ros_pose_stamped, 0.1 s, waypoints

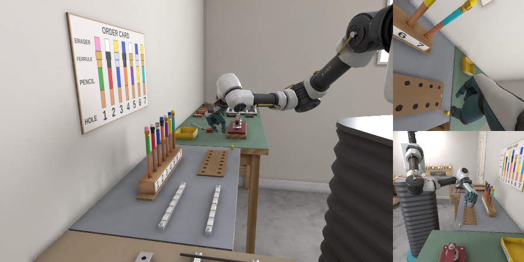R 314 -549 989, -39 -21 -90, 56 -82 -5, 11, tips 15 29 124, 15 65 125, 7 43 74, -10 40 66, -21 39 60. Base. Camera 612 414 1254, -20 -95 -26, -98 21 -1
pose: {position: {x: 0.3138, y: -0.5486, z: 0.9893}, orientation: {x: 0.929, y: 0.293, z: -0.224, w: 0.043}}
gripper: {position: 0.0106}
thumb: {thumb_x: 0.0153, thumb_y: 0.0286, thumb_z: 0.1243}
index: {index_x: 0.0154, index_y: 0.0651, index_z: 0.1255}
middle: {middle_x: 0.0066, middle_y: 0.0434, middle_z: 0.0742}
ring: {ring_x: -0.0096, ring_y: 0.0404, ring_z: 0.0658}
little: {little_x: -0.0212, little_y: 0.0389, little_z: 0.0595}
base: {forward: 0.0000, left: 0.0000, turn_left: 0.000}

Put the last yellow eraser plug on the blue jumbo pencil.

pose: {position: {x: 0.2510, y: -0.5941, z: 0.9404}, orientation: {x: 0.941, y: 0.198, z: -0.270, w: 0.054}}
gripper: {position: 0.0103}
thumb: {thumb_x: 0.0153, thumb_y: 0.0288, thumb_z: 0.1245}
index: {index_x: 0.0156, index_y: 0.0654, index_z: 0.1256}
middle: {middle_x: 0.0066, middle_y: 0.0428, middle_z: 0.0737}
little: {little_x: -0.0211, little_y: 0.0386, little_z: 0.0598}
